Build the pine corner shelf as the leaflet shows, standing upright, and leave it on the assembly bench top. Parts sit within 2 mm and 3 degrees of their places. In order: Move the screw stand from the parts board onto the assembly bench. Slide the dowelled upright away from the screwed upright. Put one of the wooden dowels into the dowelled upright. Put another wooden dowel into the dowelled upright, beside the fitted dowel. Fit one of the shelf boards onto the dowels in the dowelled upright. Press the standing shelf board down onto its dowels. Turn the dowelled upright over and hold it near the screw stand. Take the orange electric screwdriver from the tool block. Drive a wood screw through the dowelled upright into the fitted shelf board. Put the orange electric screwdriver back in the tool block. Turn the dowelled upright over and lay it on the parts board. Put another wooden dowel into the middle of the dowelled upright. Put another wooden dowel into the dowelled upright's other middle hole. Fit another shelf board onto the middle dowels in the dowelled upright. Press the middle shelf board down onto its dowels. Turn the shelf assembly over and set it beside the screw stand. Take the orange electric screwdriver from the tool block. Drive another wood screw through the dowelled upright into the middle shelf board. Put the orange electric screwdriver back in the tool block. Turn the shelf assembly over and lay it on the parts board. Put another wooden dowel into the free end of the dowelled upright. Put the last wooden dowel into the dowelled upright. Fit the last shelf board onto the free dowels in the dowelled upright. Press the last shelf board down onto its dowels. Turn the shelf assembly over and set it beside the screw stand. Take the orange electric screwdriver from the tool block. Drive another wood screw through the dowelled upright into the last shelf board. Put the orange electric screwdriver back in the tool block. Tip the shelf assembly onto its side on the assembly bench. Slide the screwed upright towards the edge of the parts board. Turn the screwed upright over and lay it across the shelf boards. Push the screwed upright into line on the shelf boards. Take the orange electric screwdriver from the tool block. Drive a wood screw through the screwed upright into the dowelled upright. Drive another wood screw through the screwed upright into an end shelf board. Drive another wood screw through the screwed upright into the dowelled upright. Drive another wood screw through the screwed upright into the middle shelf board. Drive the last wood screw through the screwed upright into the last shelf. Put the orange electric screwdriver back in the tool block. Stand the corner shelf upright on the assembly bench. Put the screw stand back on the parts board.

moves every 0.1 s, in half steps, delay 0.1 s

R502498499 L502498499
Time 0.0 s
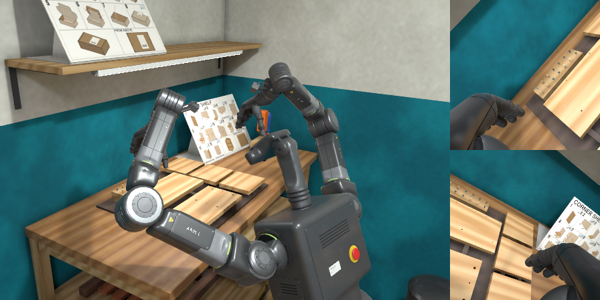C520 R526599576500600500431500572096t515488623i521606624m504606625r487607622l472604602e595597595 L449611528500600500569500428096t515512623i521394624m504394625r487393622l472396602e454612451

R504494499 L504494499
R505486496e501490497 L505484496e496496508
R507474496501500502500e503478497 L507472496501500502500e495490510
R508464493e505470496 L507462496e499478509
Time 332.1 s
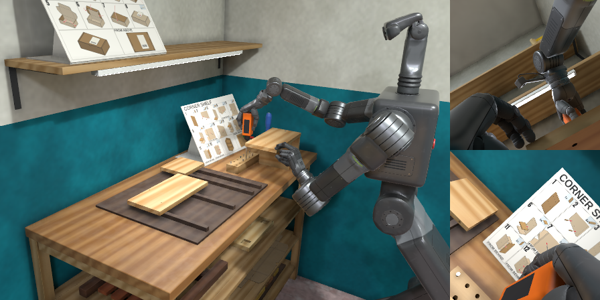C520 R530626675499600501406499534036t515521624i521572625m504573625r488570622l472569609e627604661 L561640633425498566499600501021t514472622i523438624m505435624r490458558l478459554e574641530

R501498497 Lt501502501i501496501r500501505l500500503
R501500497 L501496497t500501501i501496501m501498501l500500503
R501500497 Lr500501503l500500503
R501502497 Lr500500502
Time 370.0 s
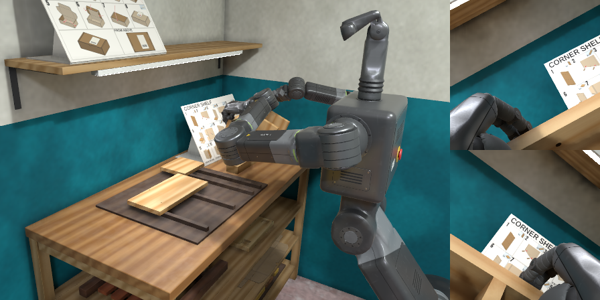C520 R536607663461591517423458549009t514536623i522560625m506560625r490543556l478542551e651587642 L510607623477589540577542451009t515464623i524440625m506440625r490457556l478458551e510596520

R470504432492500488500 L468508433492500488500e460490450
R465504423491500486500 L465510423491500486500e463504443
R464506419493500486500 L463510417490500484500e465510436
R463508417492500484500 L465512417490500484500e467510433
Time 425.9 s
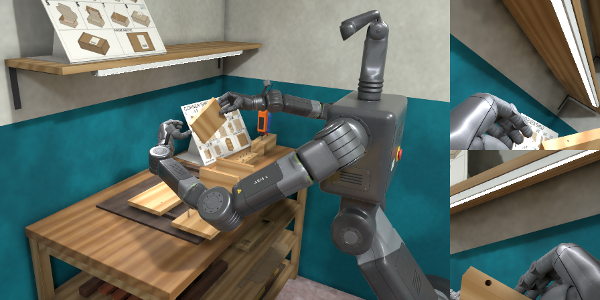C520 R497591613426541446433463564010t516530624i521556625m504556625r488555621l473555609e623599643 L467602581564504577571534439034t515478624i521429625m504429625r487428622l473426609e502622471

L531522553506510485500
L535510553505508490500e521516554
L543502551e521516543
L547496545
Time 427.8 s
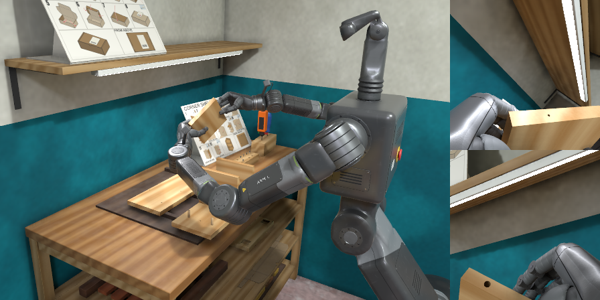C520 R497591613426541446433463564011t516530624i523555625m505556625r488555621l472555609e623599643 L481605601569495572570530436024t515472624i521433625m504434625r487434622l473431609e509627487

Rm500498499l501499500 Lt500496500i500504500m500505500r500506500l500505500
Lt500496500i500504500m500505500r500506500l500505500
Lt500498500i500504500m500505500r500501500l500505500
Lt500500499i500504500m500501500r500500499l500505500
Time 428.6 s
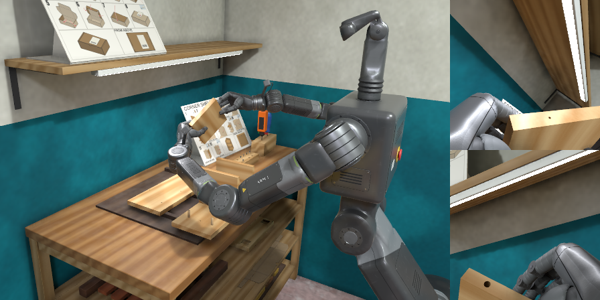C520 R497591613426541446433463564011t516530624i523555625m505556625r488555621l473555609e623599643 L481605601569495572570530436015t515470624i521441626m504440626r487440621l472443609e509627487

Lt502478493i500507496m500506497r500502499
Rt500522492i497484492l501498499 Lt502478493i499509497l501501499
Lt502480493m500506498l501502499
hold
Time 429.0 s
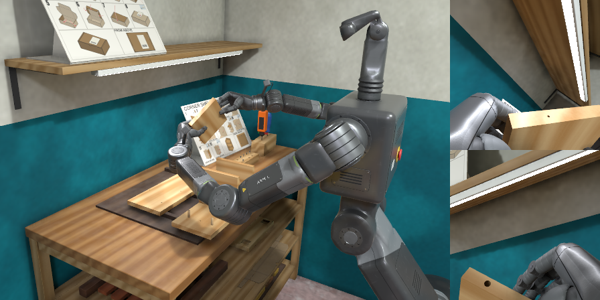C520 R497591613426541446433463564011t516530624i523555625m505556625r488555621l473554609e623599643 L481605601569495572570531435011t515467624i521441625m504441625r487441621l472443610e508627487

Ri497483492l501500500
L501498496499500498500i500510496
Rt501521493l499501500
Ri503484493
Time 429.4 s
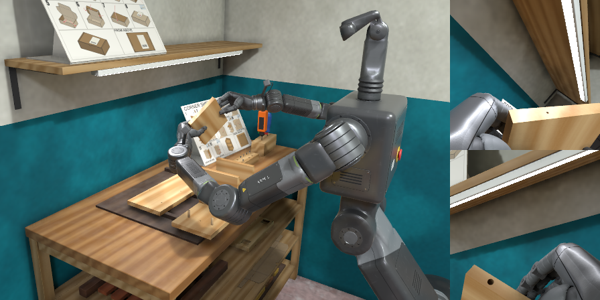C520 R497591613426541446433463564010t514530624i517556625m505556625r488554620l474554609e623599643 L481605601569495572570530435011t515467624i520441625m503441626r487441621l472444609e509627487

Rt501511497i503491497m500499500r500499500l499500500
Rt500501500i499500500m501500500r500501500l501499500
Rt499499500i497501500m500501500r500501500l501500500 L499496496
Rt499499500i498501500m500502500r500502500l501502500
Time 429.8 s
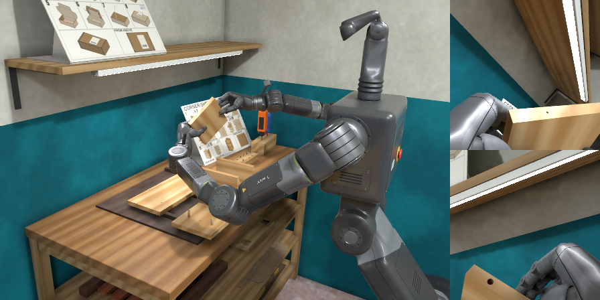C520 R497591613426541446433463564012t515529624i519557625m505556625r488554621l473554609e623600643 L481605600569495572570530435011t516467624i521441625m503441626r487441621l472444609e508627487

Rt500498500i499502500m500503500r500503500l500503500 Lt501482494m501507497l501501500
R503498497t500498500m500503500r500503500l500504500
Rt500493500i500510500m500511500r500512501l500511501
R504496499t500493500i502512500m500513500r500512501l499512501 L501496496
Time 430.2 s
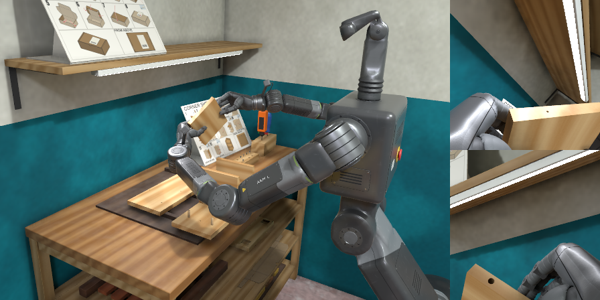C520 R498591613426541446433463564017t514527624i517559625m505559625r488557620l474557609e623600643 L481605600569495572570530435011t516467624i521440625m504441626r487441621l472444609e508627487

R512490504t500496500r499513501l499514500 L494496487501500502500
R527482518i503505500m500505500l499510500 L481498477500502506500
R535476522507498496500 L475496464498502513500
R532478514518494490500i502501500 L478490459496504525500
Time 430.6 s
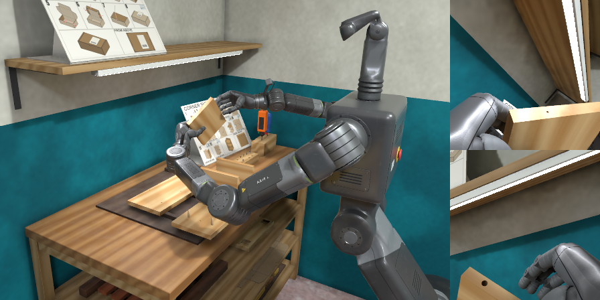C520 R500590615426541446433463564034t514522624i519571625m505571625r488571622l473572609e626597644 L479605598569496572569531435011t516467624i521441625m504441625r487441621l472444609e508627486

R524482502525490487500 L484486455494506532500
R521490495530488483500 L489482451493506536500
R522496484530486483500 L493480449493506536500t500482494
R519502470530482483500 L497478448493508536500e473468458
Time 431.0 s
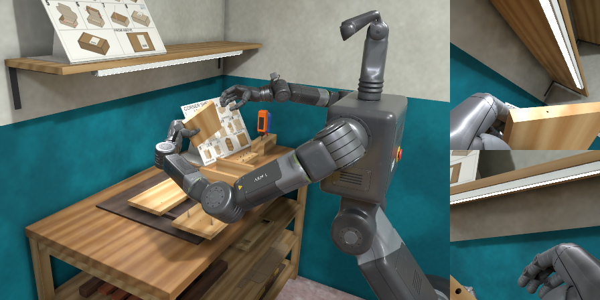C520 R506587617434556450426460554035t514522624i521572625m505572625r487572622l472574609e631586646 L475604590571514570559542431011t516467624i521441625m504441625r487441621l472444609e503622480

R514508461528480484500 L501478449493508536500
R510512454528478484500 L503478448493506536500
R506516449527476486500e475482502 L506480449493506536500
R503518448525474487500 L508480449493508536500
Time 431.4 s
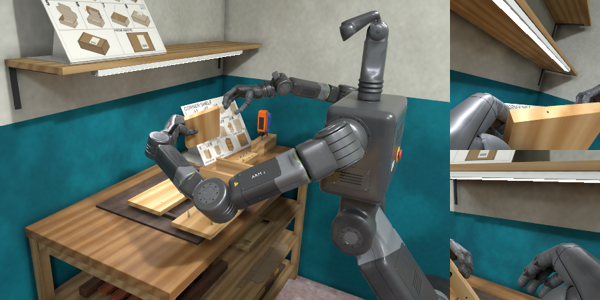C520 R510590611448573455415460534035t514522624i521572625m505572625r487572622l472574609e629581646 L475601579567536565543552426011t516467624i521441625m504442625r487441621l472444609e498616471

R500520445523474488500 L508480451493508536500
R499522441523472488500 L510480450493508536500
R500524439522470490500 L512482449493506536500
R500524439521470493500 L514484449493506536500
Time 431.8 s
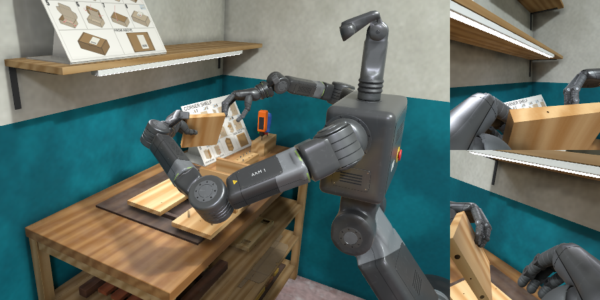C520 R510595600463584460407464510035t514522624i521572625m505572625r487572622l472574609e622579646 L476598569558556559525557422011t516467624i521441625m504442625r487441621l472444609e496611462

R499526437519468494500 L515486451493506536500
R499528435519468494500 L515488451493508534500
R496530434520468495500 L517488450493508536500t499482494l502501500
R496528434518468496500 L517492450493508536500e502474455
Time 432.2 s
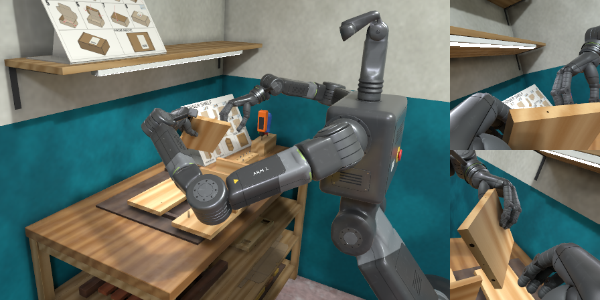C520 R510601587476591466406470483035t514522624i521572625m505572625r487572622l472574609e612579645 L478596558543572554506557418011t516467624i521441625m504442625r487441621l472444609e495606453

R498528433518468496500 L519494451493506536500
R499528435518468498500 L519498451493506534500
R498530433519468500500e445498483 L520504453493508534500
R498530433520468502500 L520508455493508534500
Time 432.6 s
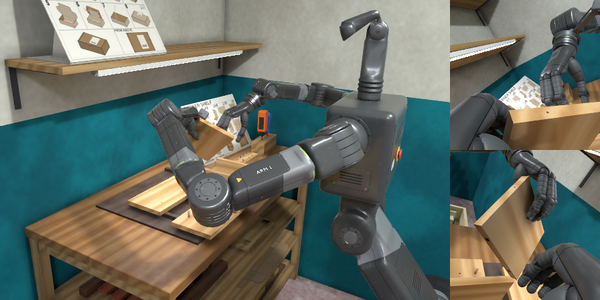C520 R510608573486596475412476458035t514522624i521572625m505572625r487572622l472574609e600580642 L481596548525584548487552415011t515467624i521441625m504442625r487441621l473444609e496602443

R499528437519470500500 L520512455493506536500
R501526442518474498500 L521516457493506536500l500501499
R503520453516478499500 L521522461493508536500
R503514465515482499500 L518528466493508534500
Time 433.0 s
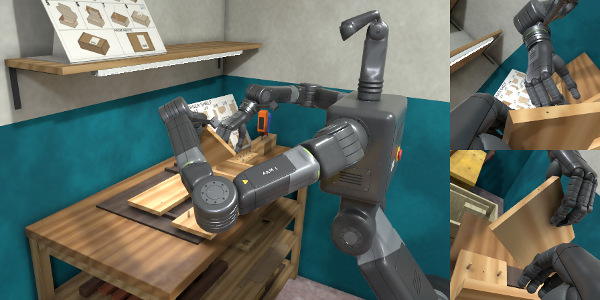C520 R509614560491599486424484437035t514522624i521572625m505572625r487572622l472574609e588579637 L484600538503590543471542414011t515467624i521441625m504442625r487441621l473444609e499599433

R503508478510490499500 L517534471493506536500
R504502492506496500500 L517538475493506536500
L516542478493506536500
L513544483493506534500
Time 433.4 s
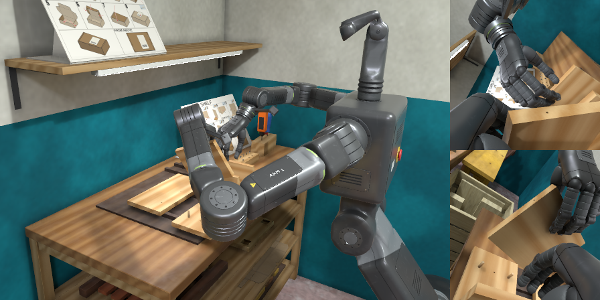C520 R509617555493599493430490430035t514522624i521572625m505572625r487572622l472574609e582578634 L486607531481590538457528414011t515467624i521441625m504442625r487441621l473445609e504598425

R503498501 L513548487491506535500
L512548492491506537500
L511546496493508536500
L509544497494506532500
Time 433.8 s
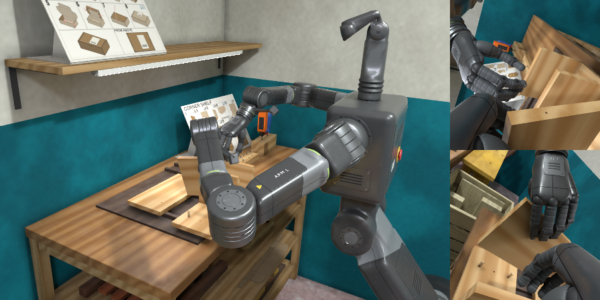C520 R509617555492599493430490430035t514522624i521572625m505572625r487572622l472574609e582578634 L487618528460585535449510415011t515467624i521441625m504442625r487441621l473445609e507598419

L508542499495504523500
L506544500498502513500m500507496l500499500
L504536501499502504500
hold
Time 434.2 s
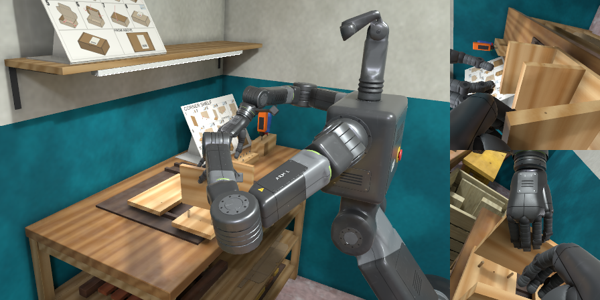C520 R509617555492599493430490430035t514522624i521572625m505572625r487572622l472574609e582578634 L488627527447578534445499417011t515467624i521441625m504442625r487441621l472445609e510600417

L503502501
hold
L503496501
hold
L503496501
L504496505
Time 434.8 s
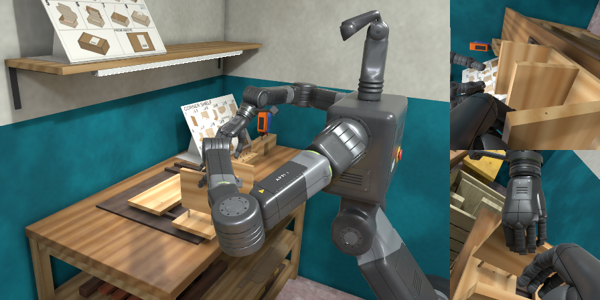C520 R509617555492599493430490430035t514522624i521572625m505572625r487572622l472574609e582578634 L488630527447578534445498417011t515467624i521441625m504441625r487441621l472444609e510601417

hold
Lt498482494
hold
hold
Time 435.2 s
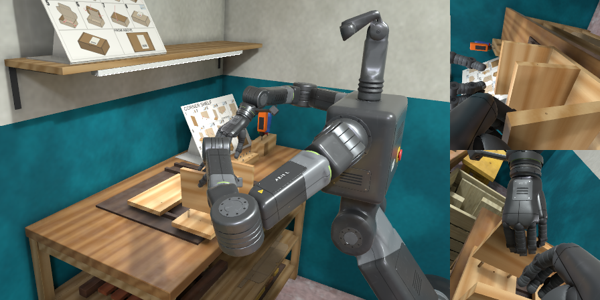C520 R509617555492599493430490430035t514522624i521572625m505572625r487572622l472574609e582578634 L488630528447578534445498417011t515467624i521441625m504441625r487441621l472444609e510601418

L503502501500496506500
L504508501499494511500
L504506501499496509500e501496496
hold
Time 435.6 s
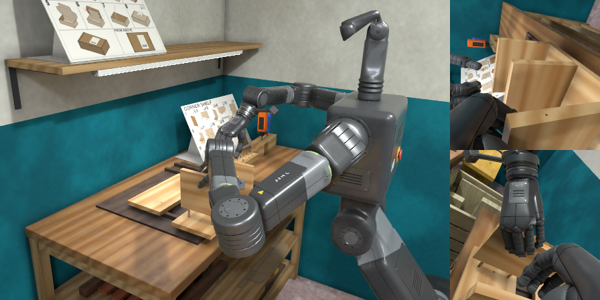C520 R509617555492599493430490430035t514522624i521572625m505572625r487572622l472574609e582578634 L488631528443575532447496415011t515467624i521441625m504441625r487441621l472444609e510602418

L503496501501500502500
hold
hold
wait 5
L504506501500498500500
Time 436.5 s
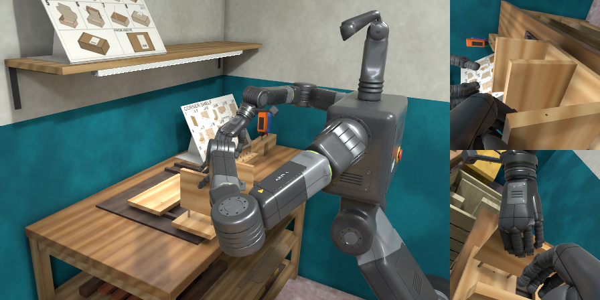C520 R509617555492599493430490430035t514522624i521572625m505572625r487572622l472574609e582578634 L488631528442575532447495415011t515467624i521441625m504441625r487441621l472444609e510601417

L504514501500496500500
L504516501
L503514501
hold
